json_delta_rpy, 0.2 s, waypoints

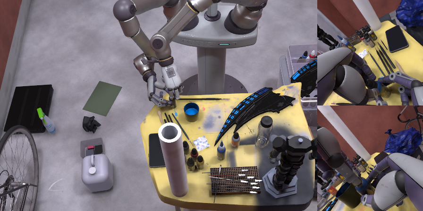R 548 -123 49, 30 92 -25, 95 -30 5, 23, tips 16 31 137, 24 71 139, 6 70 138, -11 28 71. L 549 -116 93, 1 0 -100, -84 -54 -1, 19, tips 16 -33 137, 24 -67 138, 5 -69 137, -11 -31 88. Camera 1478 159 1423, -53 -20 -82, -19 98 -11

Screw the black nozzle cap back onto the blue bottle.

{"right": {"position": {"x": 0.5, "y": 0.3, "z": -0.8}, "rotation": {"roll": -0.9, "pitch": -0.4, "yaw": -0.3}, "grip": 0.09, "thumb": {"thumb_x": 1.5, "thumb_y": 38.4, "thumb_z": -16.7}, "index": {"index_x": -2.0, "index_y": -23.2, "index_z": -9.1}, "middle": {"middle_x": 0.0, "middle_y": -19.9, "middle_z": -10.2}, "ring": {"ring_x": 0.2, "ring_y": -0.8, "ring_z": -0.3}}, "left": {"position": {"x": 0.1, "y": -0.4, "z": -0.2}, "rotation": {"roll": -0.1, "pitch": -0.1, "yaw": -0.2}, "grip": 0.01, "thumb": {"thumb_x": 2.4, "thumb_y": -24.0, "thumb_z": -7.3}, "index": {"index_x": -0.9, "index_y": 10.7, "index_z": -4.8}, "middle": {"middle_x": 0.0, "middle_y": 10.8, "middle_z": -5.2}, "ring": {"ring_x": 0.0, "ring_y": 1.9, "ring_z": -8.0}}}
